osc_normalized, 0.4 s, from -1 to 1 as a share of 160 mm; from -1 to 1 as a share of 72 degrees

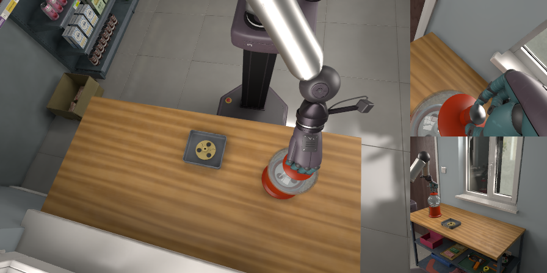R 553 176 317, 0 0 -100, 99 13 0, 14, tips 15 27 124, 15 67 126, 6 43 74, -10 40 66, -21 39 59. Base. Camera 735 28 939, -31 -20 -93, -23 96 -14

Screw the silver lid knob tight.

[0.001, 0.003, -0.002, -0.003, 0.000, -0.628, 1.00, 0.007, 0.059, -0.021, 0.009, -0.052, -0.022, 0.000, 0.001, -0.017, 0.000, 0.000, -0.023, 0.009, -0.005, -0.017, 0.000, 0.000, 0.000]
